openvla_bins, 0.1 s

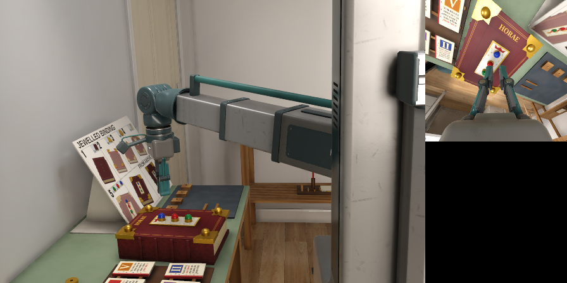R -124 119 1125, 6 97 22, -37 -19 91, 12. Camera 510, -5 -97 -22

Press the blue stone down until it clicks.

139 117 127 128 128 128 123
